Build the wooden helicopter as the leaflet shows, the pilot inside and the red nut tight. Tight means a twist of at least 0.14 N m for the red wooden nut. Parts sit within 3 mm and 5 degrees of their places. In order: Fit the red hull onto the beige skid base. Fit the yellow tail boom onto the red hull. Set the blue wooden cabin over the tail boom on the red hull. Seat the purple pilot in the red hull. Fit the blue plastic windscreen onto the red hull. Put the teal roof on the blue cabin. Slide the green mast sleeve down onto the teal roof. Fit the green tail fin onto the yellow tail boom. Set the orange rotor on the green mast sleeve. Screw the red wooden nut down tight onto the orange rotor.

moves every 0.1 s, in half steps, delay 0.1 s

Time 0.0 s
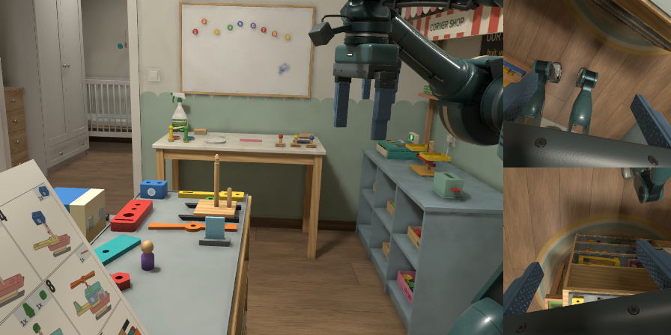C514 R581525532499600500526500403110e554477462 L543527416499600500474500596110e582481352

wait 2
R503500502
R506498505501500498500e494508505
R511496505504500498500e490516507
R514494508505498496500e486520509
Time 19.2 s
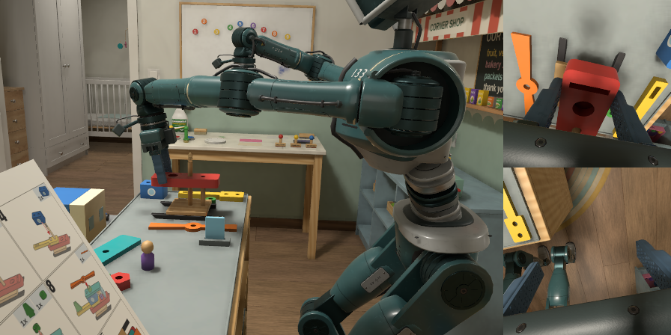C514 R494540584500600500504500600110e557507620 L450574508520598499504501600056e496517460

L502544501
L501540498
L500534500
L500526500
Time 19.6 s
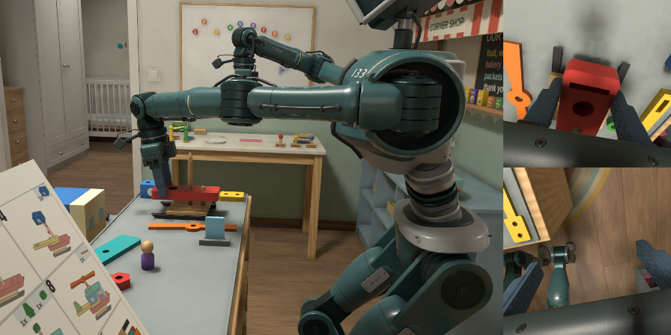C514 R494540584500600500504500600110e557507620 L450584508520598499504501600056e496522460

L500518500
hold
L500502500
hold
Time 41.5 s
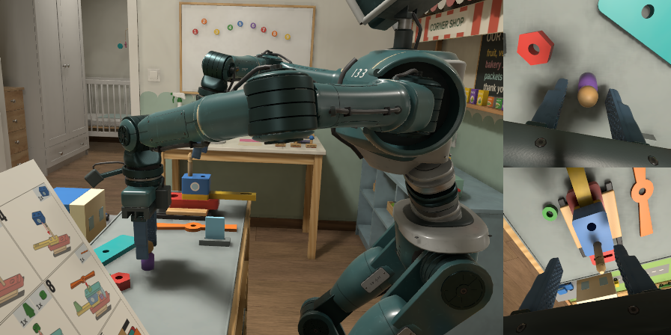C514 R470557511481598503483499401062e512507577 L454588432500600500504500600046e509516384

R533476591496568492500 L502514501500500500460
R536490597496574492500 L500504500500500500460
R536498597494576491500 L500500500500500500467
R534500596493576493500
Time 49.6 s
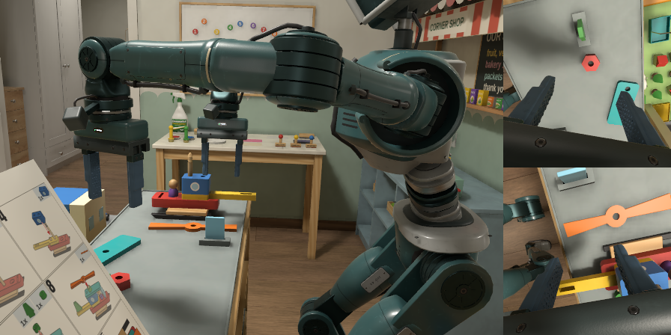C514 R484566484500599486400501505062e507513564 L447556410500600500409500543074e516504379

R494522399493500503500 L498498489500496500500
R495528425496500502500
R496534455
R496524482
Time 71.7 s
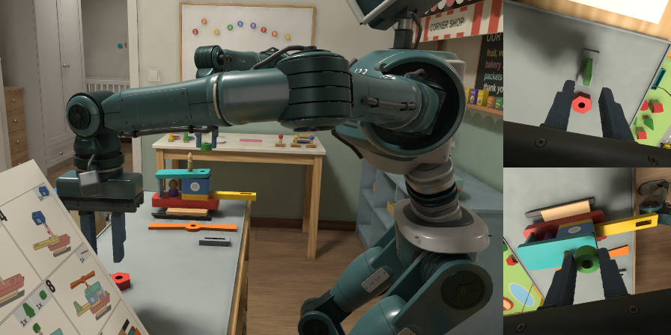C514 R473554511500598481600500496027e516505583 L447575398500600500400500504030e518510375

R496494478
hold
hold
R480502503
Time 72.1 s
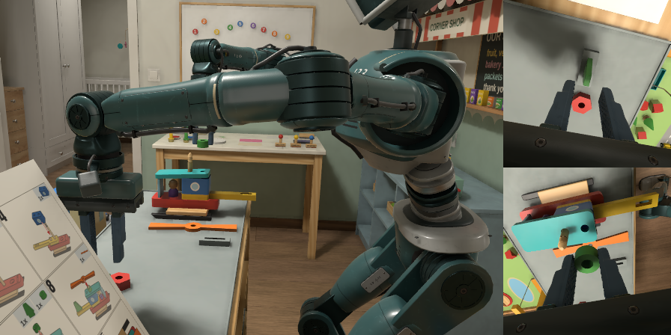C514 R472551505499598481600500496027e513503578 L447575398500600501400500504030e518510375

R462504505
R461508506
R472514505499500502500
R484518501
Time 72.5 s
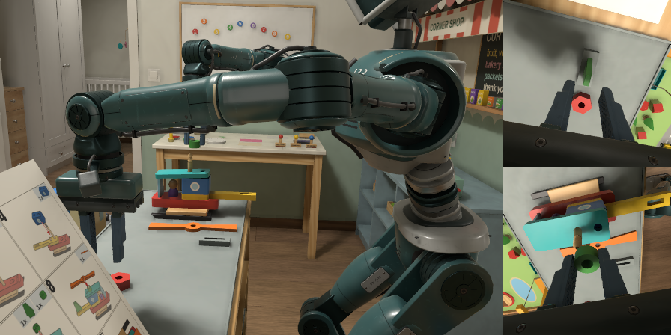C514 R466552506500598481600499496027e512504576 L447575398500600501400500504030e518510375

R494520501
R497522500
R500524500
R500530500
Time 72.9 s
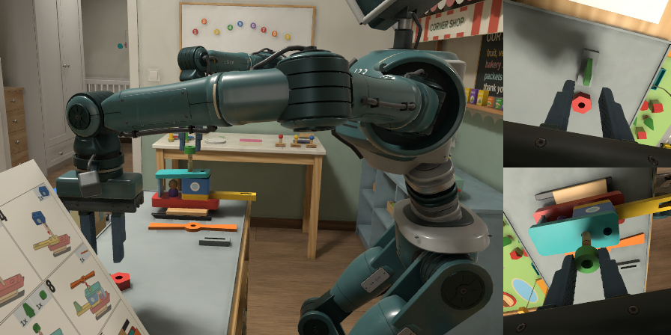C514 R464556506499598480600500496027e512507576 L447575398500600501400500504030e518510375

R500536500
R500538500
R500534500
R500526500
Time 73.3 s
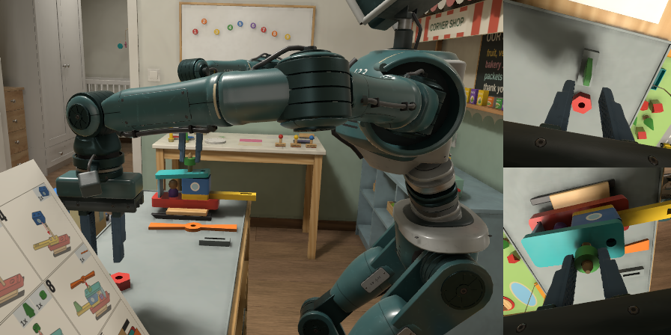C514 R464564507499598480600500496027e511510576 L447575398500600501400500504030e518510375

R500520500
R500510500
hold
hold
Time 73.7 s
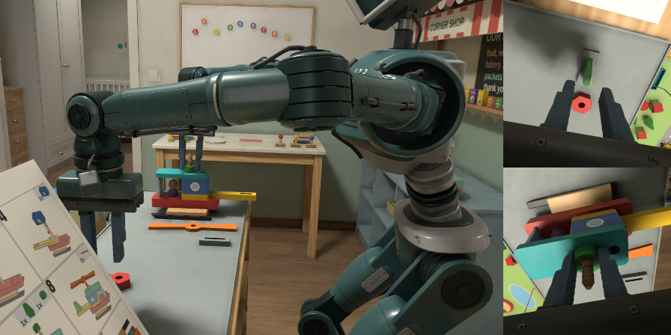C514 R464568506499598480600500496027e511512576 L447575398500600501400500504030e518510375

R500504500500498500512
hold
R500502500
hold
R500486500 L501510498
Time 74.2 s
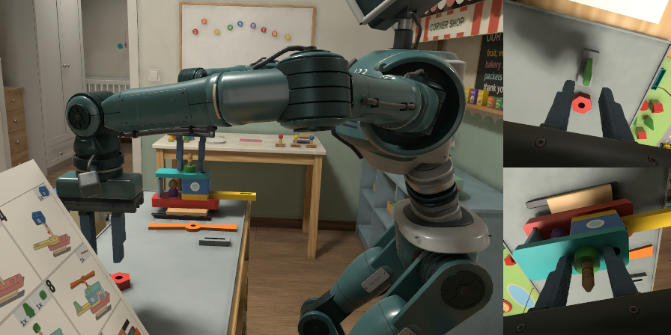C514 R464568506499598480600500497039e511512576 L447575398500600501400500504030e518510375

R500468500 L500528497498500499500
R502454514501492498523 L500542497
R506452536503476500500 L500548497
R512462565506456499500 L501544498
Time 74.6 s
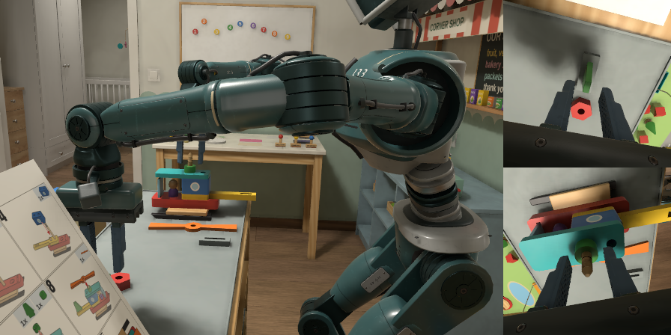C514 R465562507500598480600500499042e512510577 L447580398500600500400500504030e517511376

R517482589510440500500 L500532500
R519494603509430501500 L500520500500500500470
R519496607509426501500 L500508500
R519498607509426504500
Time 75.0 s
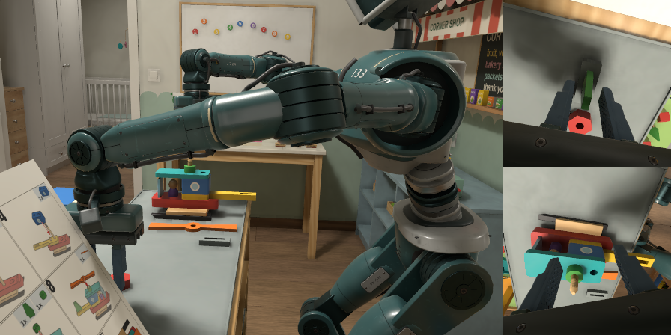C514 R468557525506599486592500540062e517508586 L447587398500600500400500504028e516514376

R517498606509426504500
R517498606508426506500
R516496605505426506500
R515496602505428506500e551500552
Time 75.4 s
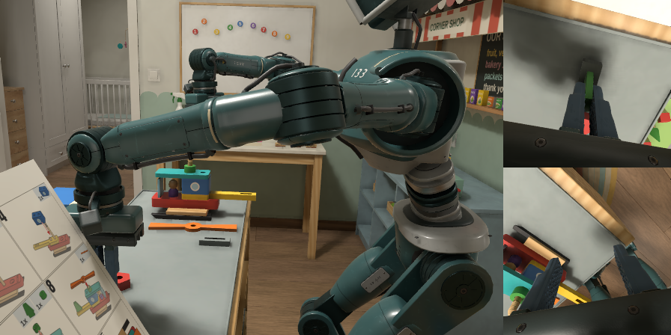C514 R472557548506600495557500582062e525509599 L447587398500600500400500504007e516514377

R515498599505430506500e554500549
R512498583504440505500e546504538
R510498561502456504500e536506529
R506498536500474503500e523500516
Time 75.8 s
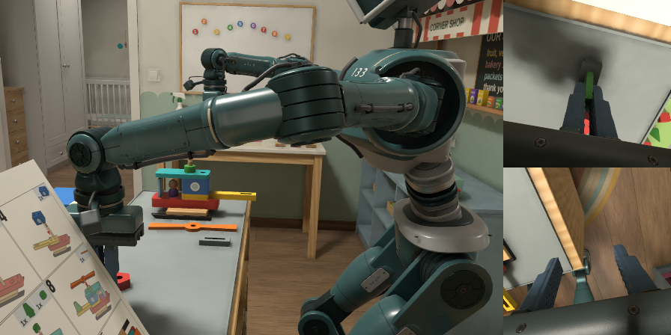C514 R475556569502600500510500599062e537509609 L447587398500600500400501504007e516514377

hold
R500500503500496500500
R498500499
hold
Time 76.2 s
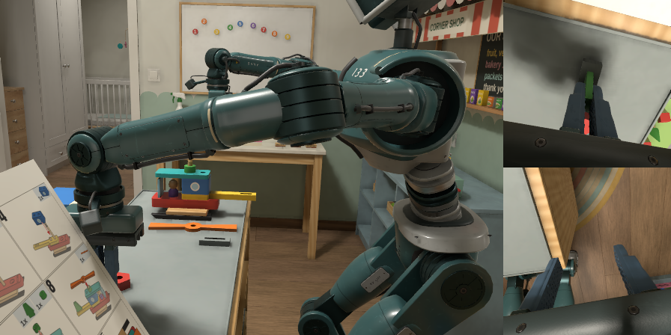C514 R476556574500600500498500600062e540509611 L447587398500600500400500504007e516514377

hold
L500478500
L502458504500502500500
L511450525500510500500
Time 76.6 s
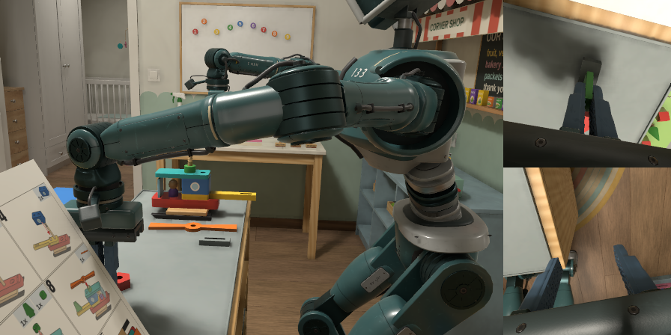C514 R476556574500600500498500600062e540509611 L447584398500600500400500504007e517513376

L523456551500522500500
L533470573500532500500e503482500
L542484589501540498500e500484503
L544492596501542498500e490490510
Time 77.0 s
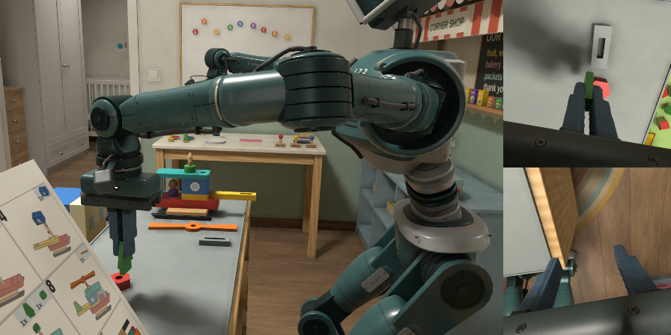C514 R476556574500600500498500600062e540509611 L451577407500600499402500519007e518510375

L546494597501542498500e489488512
L546494597503542500500
L546492597503542500500
L546492597500542500500
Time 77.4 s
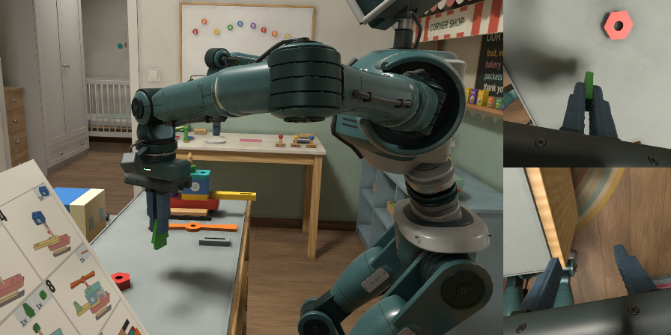C514 R476556574500600500498500600062e540509611 L462575431500600500415500552007e516507378

L544492596500542500500
L544492596501544498500
L545492594501542498500e465486549
L545494594501542498500e464486553
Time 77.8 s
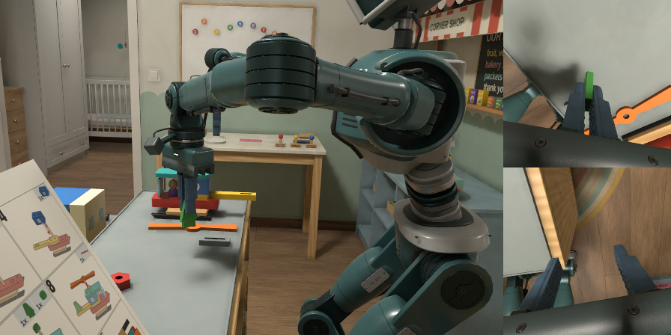C514 R476556574500600500498500600062e540509611 L472573452500600500436500577007e509506386

L543492595502542501500e464488560
L544492596502542501500e464490567
L545492599501542498500e465490573
L544494596501542498500e468492578
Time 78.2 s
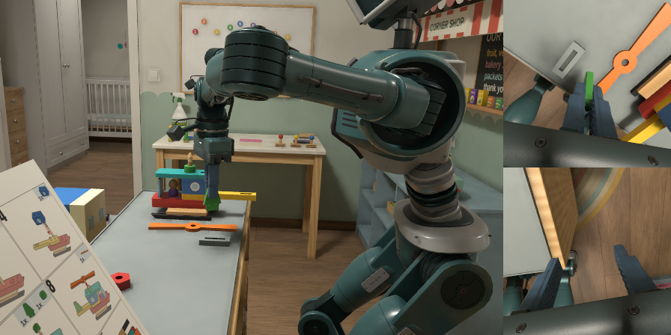C514 R476556574500600500498500600062e540509611 L482572472500600500463500593007e501503399

L544492596503542500500
L544492593502540501500
L538492584500536500500
L531496567500530500500
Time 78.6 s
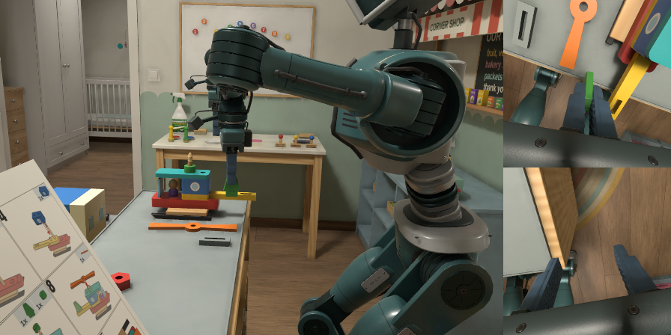C514 R476556574500600500498500600062e540510611 L491570493500600500493500600007e495501416

L522496545503520500500
L511498523503510500500
hold
hold
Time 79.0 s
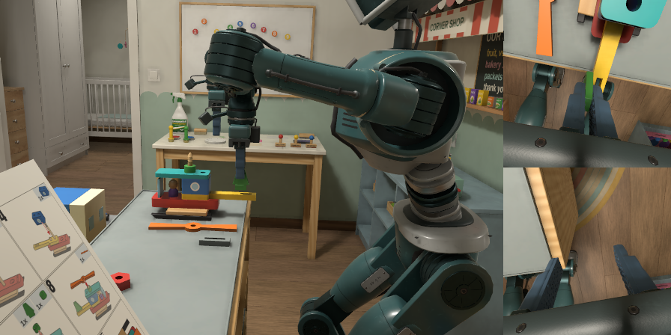C514 R476556574500600500498500600062e540510611 L495569501500600501506499600007e493502426

L500500500
hold
L502500504
L505502506
L506502509
L507502510
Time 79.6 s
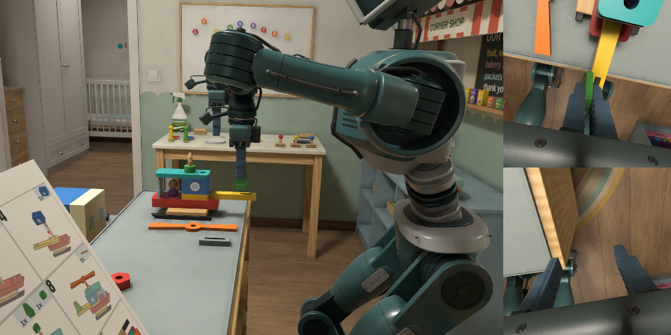C514 R476556574500600500498500600062e540510611 L496570502500600501505499600007e493502427

L507502510499498502500
L507502507
L507502507
L506504509
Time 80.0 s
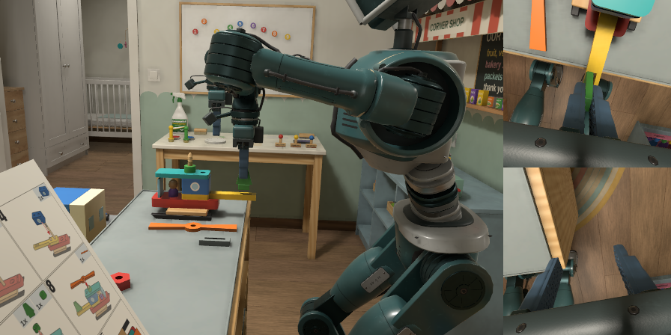C514 R476556574500600500498500600062e540510611 L497570504499600500505500600007e493502430

L506504509
L504506508
L502508504
L500510500
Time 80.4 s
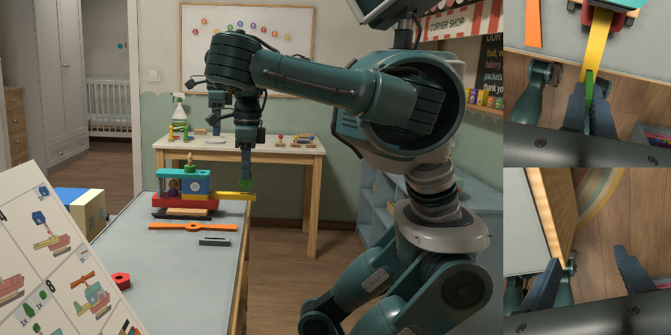C514 R476556574500600500498500600062e540510611 L499571506499600500505500600007e493502432

L500512500
L500512500
L500512500
L501512498
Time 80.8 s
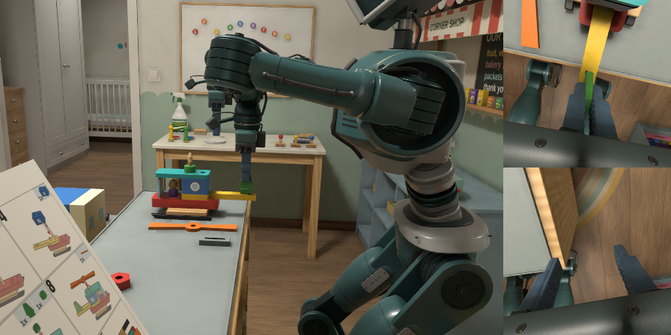C514 R476556574500600500498500600062e540510611 L499573506499600500505500600007e492503432

L501512498
L500510500
L500510500e500496503
Le500496503
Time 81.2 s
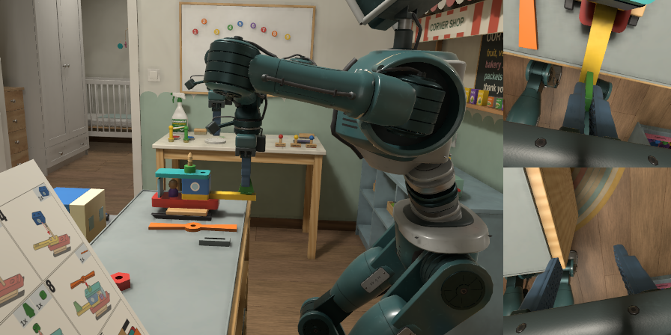C514 R476556574500600500498500600062e540510611 L499576506499600500505500600007e492505432

hold
hold
L500500500498500499512
hold
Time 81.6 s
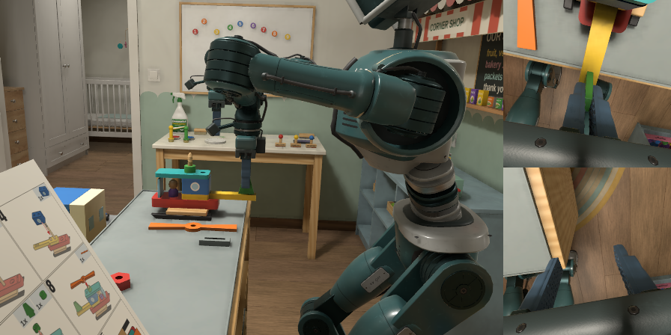C514 R476556574500600500498500600062e540509611 L499577506499600500505500600007e492504433

hold
hold
hold
L500486500
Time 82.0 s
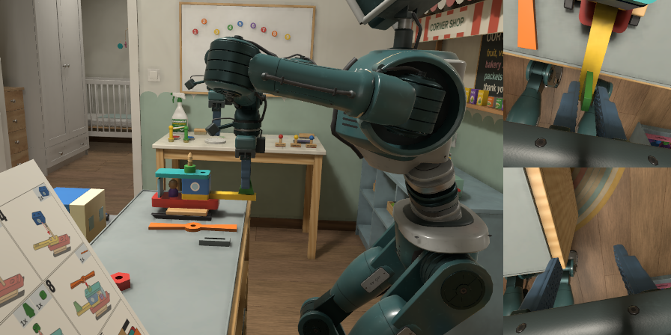C514 R476556574500600500498500600062e540509611 L499577506500600499505501600019e492504433

L498466499500498500538
L491454486500490500500
L482454467500480500500
L467474444500466500500
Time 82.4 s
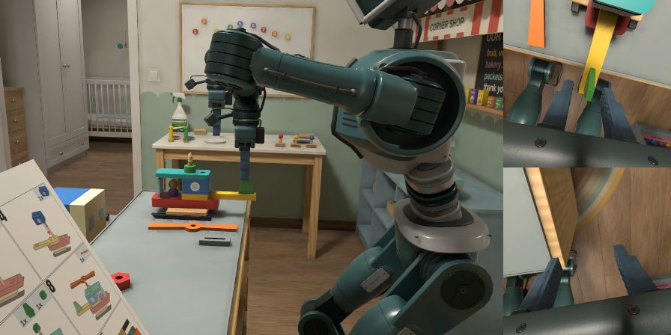C514 R476556574500600500498500600062e540509611 L497569504500600499500501600037e493501431

L455496426500454500500
R499498484 L452508413500446500500
R497496463 L450512412500446500500
R496494438 L450512412498446499500e523502423
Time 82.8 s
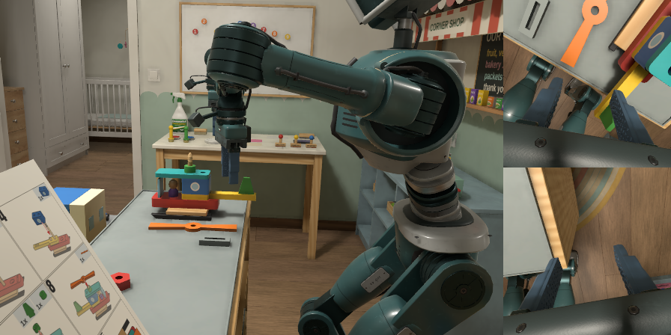C514 R475556572500600500498500600062e539509611 L488568487500600500465500594057e495500416

R495494415 L450512412498446499500e525500434
R493492404 L450510412500446500500
R492490398499502502500 L450510412499446502500
R494490399 L452512413497446500500
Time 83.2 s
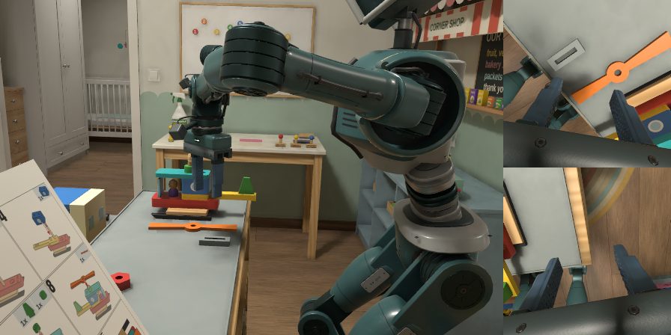C514 R474554553501600501498499600062e531508604 L477571468500600501431500572057e501501400

R493492397 L449510414498446499500
R493492397500500500500 L450510412500448500500
R493490394e454484427 L448512411499446502500
R493490397e461482427 L450512412499446502500
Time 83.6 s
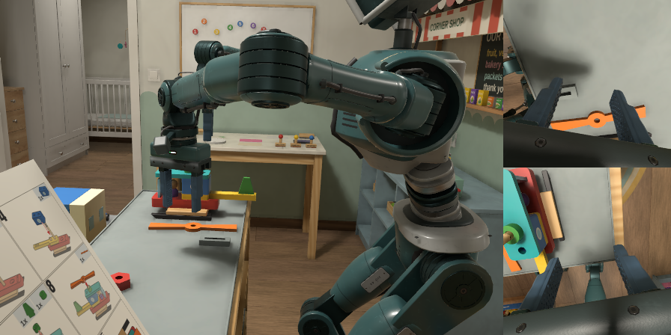C514 R473552531500600500499500600062e520506591 L466573449501600500408500539057e507504389

R492490398 L449510414500446500500
R493492397 L450510412500446500500e517502480
R493492397499500502500 L452512413498446499500e513504485
R493498397 L452514416497448500500e507510490
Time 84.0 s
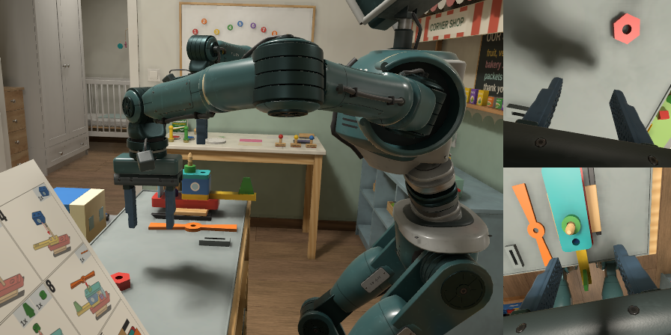C514 R471550508501600501499499600062e511503573 L455575430501600501400501499057e511506383

R493508401 L456520424499454502500e502516494
R494530409 L465526443499466502500e498514499
R493552424 L479530468500480500500e495512504
R497572446 L492522487
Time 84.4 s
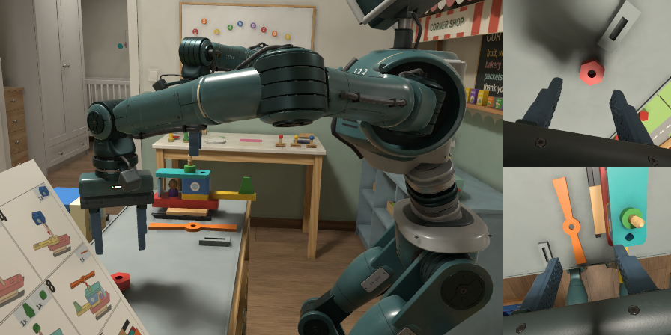C514 R470554487500600500499500600062e507503554 L447580416501600501405501469057e512509381

R499586467 L498510496499498502500
R499590484
R499590494
R500574500
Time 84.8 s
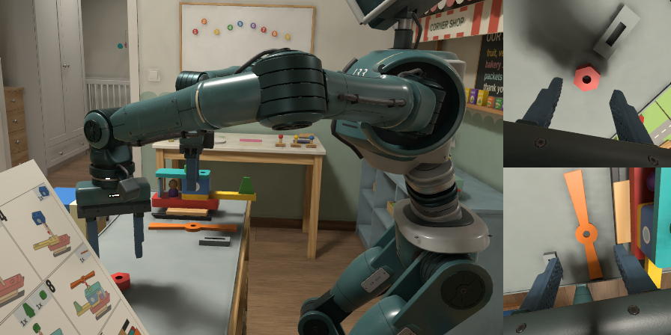C514 R469572481500600500499500600062e506512546 L446582415500600501406500467057e512510382

R500554500
R500530500
hold
hold
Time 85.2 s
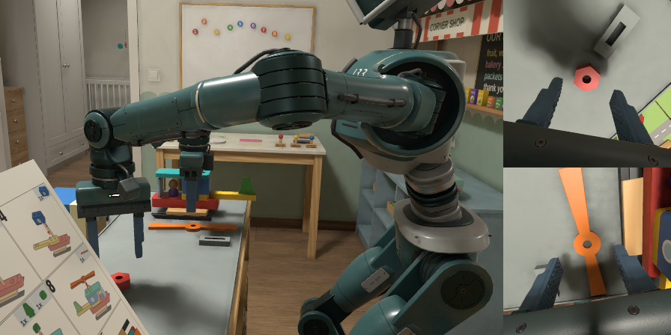C514 R469582481500600500499500600062e505519546 L446582415500600500406500467057e512510382

hold
R500518500
R503538500499502502500
R503548500
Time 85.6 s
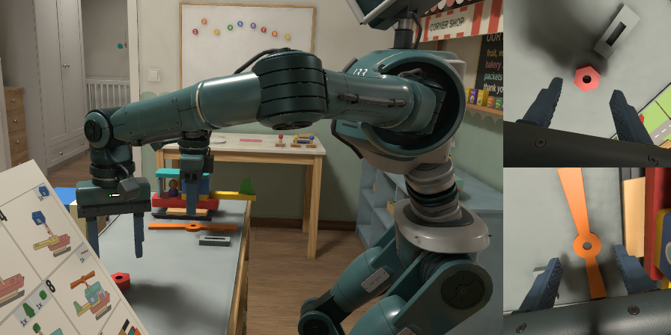C514 R469584481500600500499500600062e505520546 L446582415500600500406500467057e512510382

R500546500
R500538500
R500528500
R500514500
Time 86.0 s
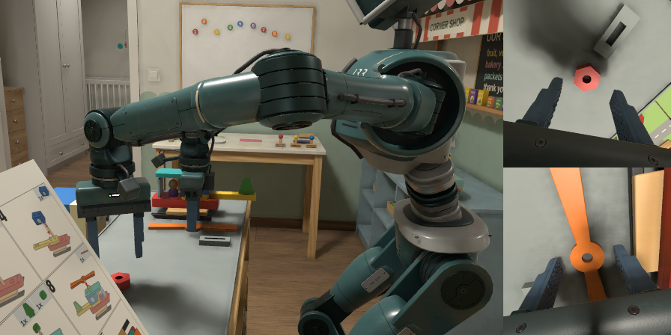C514 R470594481499600500500500600062e506525545 L446582415500600500406500467057e512510382

hold
hold
R501500498500500500460
R501500498500500500460
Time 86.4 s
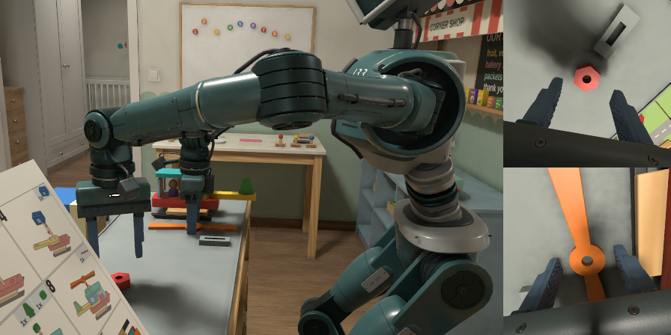C514 R470595481499600500500500600061e506526545 L446582415500600500406500467057e512510382

R500500500500500500460
R500500500500500500460
R500500500500500500460
hold
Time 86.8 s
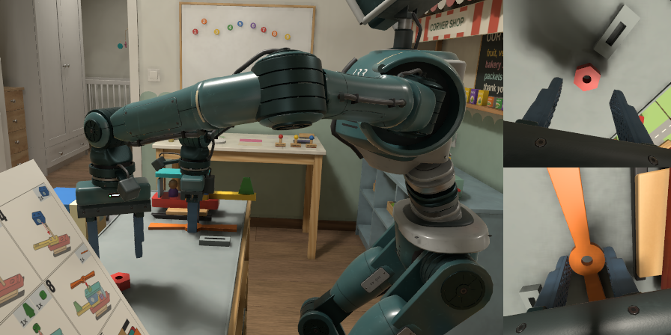C514 R470595481499600500500500600039e506526545 L446582415500600500406500467057e512510382

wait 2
R500478500
R500456500
R499438502
R499428502
